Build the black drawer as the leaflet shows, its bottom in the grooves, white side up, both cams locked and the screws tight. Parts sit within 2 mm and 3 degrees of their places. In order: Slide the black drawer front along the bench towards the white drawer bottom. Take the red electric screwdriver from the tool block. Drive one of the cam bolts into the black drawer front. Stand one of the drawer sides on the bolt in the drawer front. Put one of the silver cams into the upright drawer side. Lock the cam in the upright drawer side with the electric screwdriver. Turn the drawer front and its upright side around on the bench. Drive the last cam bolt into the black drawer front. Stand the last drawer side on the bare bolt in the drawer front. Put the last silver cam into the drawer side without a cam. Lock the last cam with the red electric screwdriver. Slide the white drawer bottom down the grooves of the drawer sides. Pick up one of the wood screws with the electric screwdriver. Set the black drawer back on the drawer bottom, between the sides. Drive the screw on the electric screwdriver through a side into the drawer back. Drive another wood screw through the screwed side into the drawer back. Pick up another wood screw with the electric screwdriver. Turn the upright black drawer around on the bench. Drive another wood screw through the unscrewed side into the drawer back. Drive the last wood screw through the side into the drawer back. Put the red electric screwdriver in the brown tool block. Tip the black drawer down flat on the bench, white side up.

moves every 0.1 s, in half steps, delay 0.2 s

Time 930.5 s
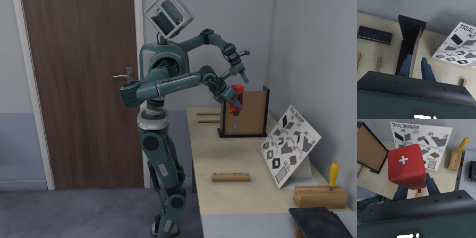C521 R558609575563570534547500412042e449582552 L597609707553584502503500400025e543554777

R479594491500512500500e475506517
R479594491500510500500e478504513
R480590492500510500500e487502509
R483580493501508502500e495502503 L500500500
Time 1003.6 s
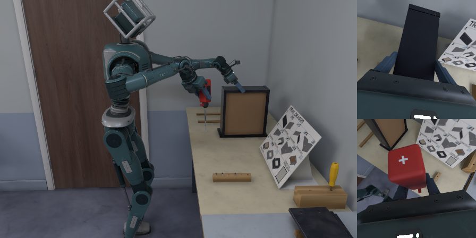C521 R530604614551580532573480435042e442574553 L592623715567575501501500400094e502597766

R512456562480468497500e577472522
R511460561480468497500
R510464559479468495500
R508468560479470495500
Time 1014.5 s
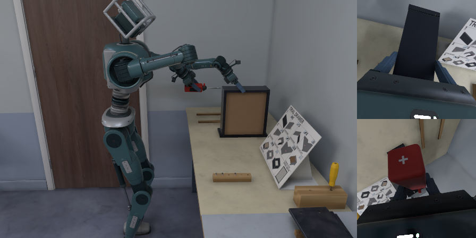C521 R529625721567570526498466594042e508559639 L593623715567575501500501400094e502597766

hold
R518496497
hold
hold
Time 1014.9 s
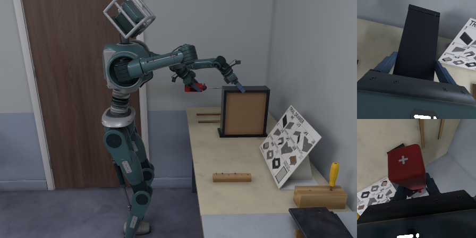C521 R529625721567570526499466594042e508559639 L593623715567575501500501400094e502597766

hold
R518494497
hold
R518494497
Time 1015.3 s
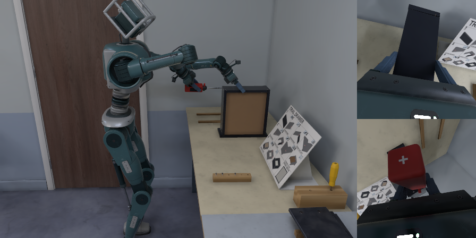C521 R529625721567570526498466594042e508559639 L593623715567574501500501400094e502597766

hold
hold
R519494496
hold
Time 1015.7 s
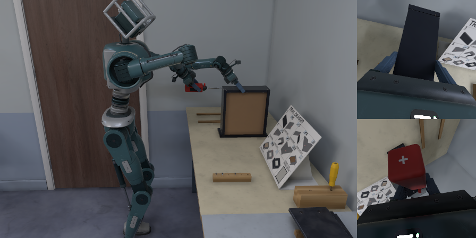C521 R529625721567570526498466594042e508559639 L593623715567574501500501400094e502597766

hold
R520496498
hold
hold
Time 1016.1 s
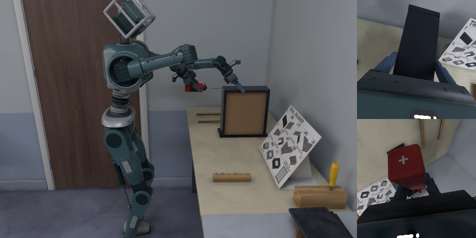C521 R529625721567570526498466594042e508559639 L593623715567574501500501400094e502597766

hold
R519494496
R520494498
hold
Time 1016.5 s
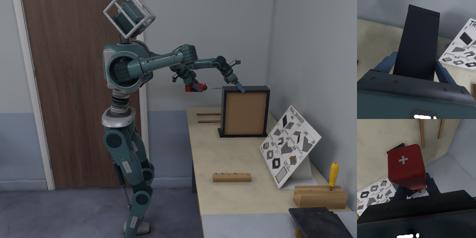C521 R530625721567570526498466594042e508559639 L593623715567574501500501400094e502597766

hold
hold
R522496497
hold
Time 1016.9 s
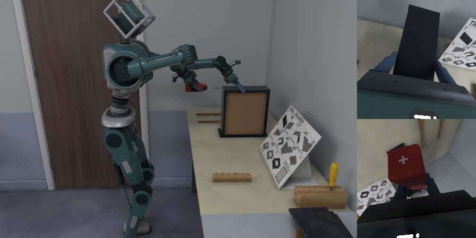C521 R530625721567570526498466594042e508559639 L593623715567574501500501400094e502597766

hold
hold
R522494497
hold
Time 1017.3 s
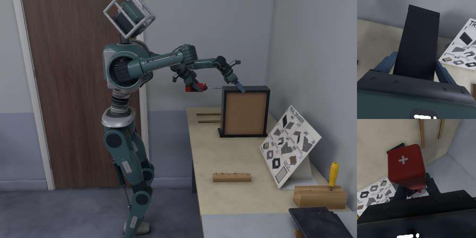C521 R530625721567570526498467594042e508559639 L593623715567574501500501400094e502597766

hold
hold
R522496497
hold
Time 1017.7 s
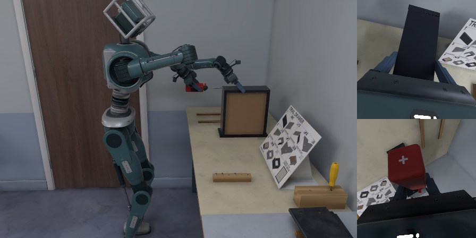C521 R530625721567570526498467594042e508559638 L593623715567574501500501400094e502597766

R522494497
R522494497
hold
R522496497
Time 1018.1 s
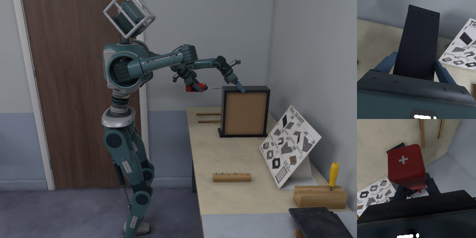C521 R530625721567570526498467594042e508559638 L593623715567574501500501400094e502597766

R524496495
hold
R525494497
hold
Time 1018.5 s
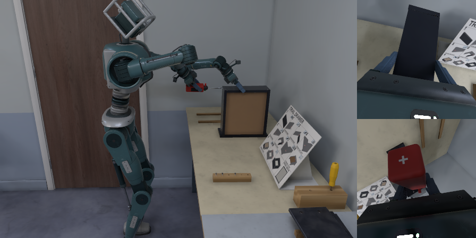C521 R531625721567570526498467594042e508559638 L593623715567574501500501400094e502597766

hold
hold
R524496495
hold
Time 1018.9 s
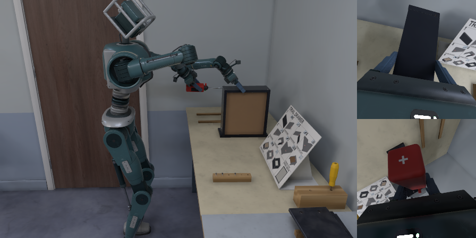C521 R531625721567570526498467594042e508559638 L593623715567574501499501400094e502597766

hold
R525494497
hold
hold
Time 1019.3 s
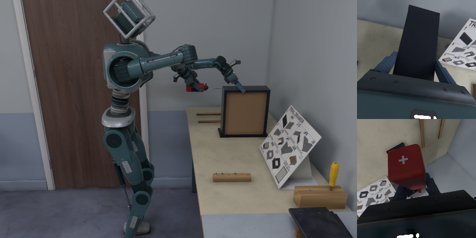C521 R531625721567570526498467594042e508559638 L593623715567574501499501400094e502597766

R525496497
hold
hold
R525496494
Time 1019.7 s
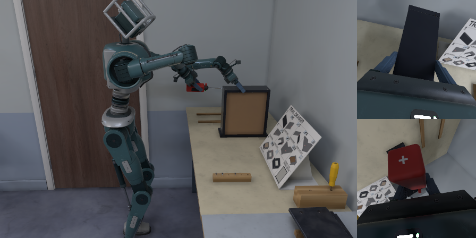C521 R531625721567570526498467594042e508559638 L593623715567574501499502400094e502597766

hold
R527496496
hold
hold
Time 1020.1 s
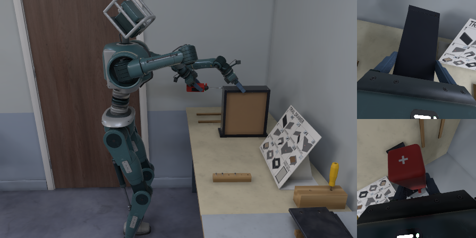C521 R532625721567570526498467594042e508559638 L593623715567574501499502400094e502597766

hold
R527496496
hold
hold
